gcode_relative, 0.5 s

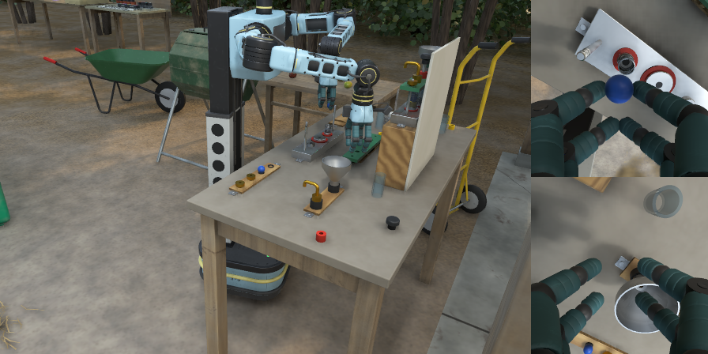R 478 -450 986, 0 2 -100, 32 -95 -2, 31, tips 18 -23 131, 19 24 131, -19 23 131, -19 -23 131. L 330 -88 990, -1 1 -100, 29 -96 -1, 20, tips 19 17 131, 19 -18 131, -19 -7 127, -19 7 127. Base. Camera 514 -1680 1481, -22 86 -46, 96 26 3

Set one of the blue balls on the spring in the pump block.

T1 G91 G1 X64.0 Y-21.1 Z-12.9 A0.2 B0.3 C-14.8 S30.7
T2 G91 G1 X0.4 Y-4.0 Z-35.3 A0.2 B-0.1 C0.6 S5.0
